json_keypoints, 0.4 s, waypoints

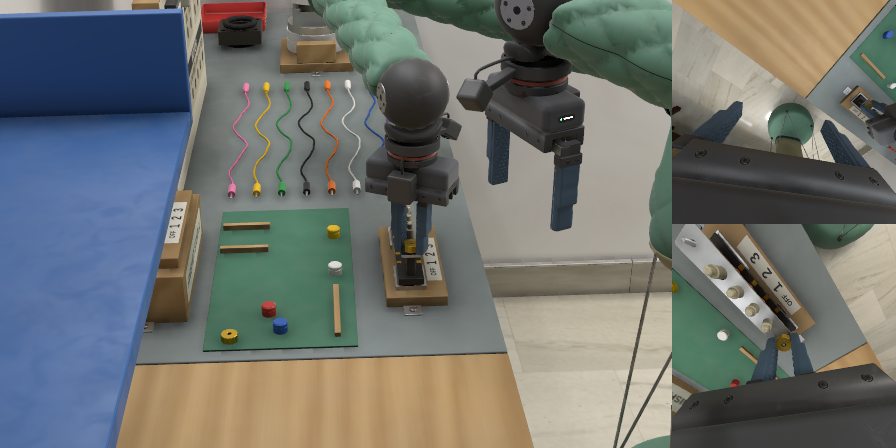R 630 -38 78, 0 0 -100, -65 76 0, 20. L 631 225 265, 0 0 -100, 0 -100 0, 110. Camera 1232 1108 790, -35 -81 -47, -91 41 -2
{"right": {"points": [629.9, -37.8, 198.5, 643.1, -53.1, 78.5, 617.2, -23.3, 78.4]}, "left": {"points": [630.8, 225.3, 385.2, 630.6, 160.5, 265.1, 630.5, 290.5, 265.3]}}

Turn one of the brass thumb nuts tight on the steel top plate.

{"right": {"points": [630.2, -37.9, 198.3, 630.7, -54.3, 78.4, 629.4, -22.8, 78.2]}, "left": {"points": [630.6, 225.6, 385.4, 630.6, 160.9, 265.2, 630.4, 290.9, 265.5]}}
